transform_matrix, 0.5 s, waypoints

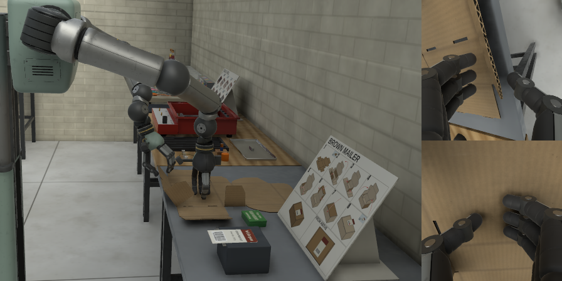R 544 -30 818, 1 0 -100, -1 100 0, 26, tips 0 -21 142, 23 22 144, 0 22 144, -23 22 145. L 423 173 837, 39 -16 -91, -84 33 -42, 39, tips 0 29 145, 23 -28 146, 0 -28 146, -23 -28 146. Base. Camera 251 -1653 1415, 18 95 -24, 98 -17 5
right matrix: -1.000 -0.007 0.011 0.544 -0.007 1.000 0.001 -0.030 -0.011 0.001 -1.000 0.818; gripper: 0.026; thumb: 0.000 -0.021 0.142; index: 0.023 0.022 0.144; middle: 0.000 0.022 0.144; ring: -0.023 0.022 0.145
left matrix: -0.368 -0.842 0.394 0.423 -0.930 0.333 -0.158 0.173 0.002 -0.424 -0.906 0.837; gripper: 0.039; thumb: 0.000 0.029 0.145; index: 0.023 -0.028 0.146; middle: 0.000 -0.028 0.146; ring: -0.023 -0.028 0.146
base: 0.000 0.000 0.000

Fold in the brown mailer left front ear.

right matrix: -1.000 -0.007 0.003 0.539 -0.007 1.000 -0.018 -0.036 -0.003 -0.018 -1.000 0.800; gripper: 0.037; thumb: 0.000 -0.028 0.144; index: 0.023 0.026 0.146; middle: 0.000 0.027 0.146; ring: -0.023 0.027 0.147
left matrix: -0.396 -0.832 0.388 0.433 -0.918 0.357 -0.171 0.172 0.003 -0.424 -0.906 0.840; gripper: 0.040; thumb: 0.000 0.030 0.145; ring: -0.023 -0.028 0.147
